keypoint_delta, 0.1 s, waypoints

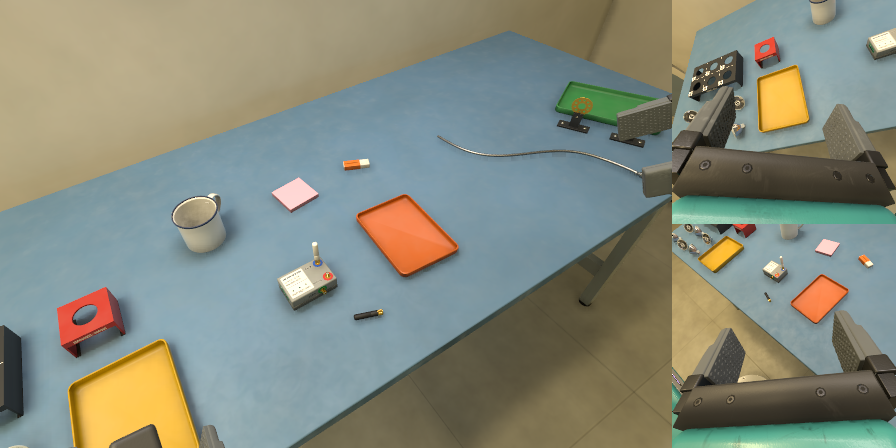R 333 293 372, -88 44 19, 20 -1 98, 94. L -182 364 80, -49 39 78, 83 49 28, 94. Camera 599, -4 73 69, 100 6 0

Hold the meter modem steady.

L500500500487492495513508505
